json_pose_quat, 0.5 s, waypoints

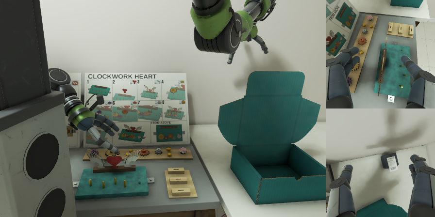R 729 -423 348, 56 -20 -81, 21 -91 37, 126, tips 0 -75 146, 12 74 147, -12 74 147. L 248 -39 123, 38 -61 -70, -88 -46 -8, 94, tips 0 56 145, 12 -56 147, -12 -55 147. Base. Camera -356 -356 463, 91 24 -33, 27 -96 3
{"right": {"position": [0.729, -0.423, 0.348], "rotation": [0.151, 0.938, 0.153, 0.272], "gripper": 0.126, "thumb": [0.000, -0.075, 0.146], "index": [0.012, 0.074, 0.147], "middle": [-0.012, 0.074, 0.147]}, "left": {"position": [0.248, -0.039, 0.123], "rotation": [0.169, 0.781, -0.489, 0.350], "gripper": 0.094, "thumb": [0.000, 0.056, 0.145], "index": [0.012, -0.056, 0.147], "middle": [-0.012, -0.055, 0.147]}, "base": [0.000, 0.000, 0.000]}

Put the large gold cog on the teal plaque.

{"right": {"position": [0.730, -0.424, 0.348], "rotation": [0.147, 0.939, 0.154, 0.270]}, "left": {"position": [0.277, -0.026, 0.109], "rotation": [0.137, 0.839, -0.460, 0.257], "gripper": 0.051, "thumb": [0.000, 0.032, 0.130], "index": [0.012, -0.033, 0.133], "middle": [-0.012, -0.032, 0.132]}}
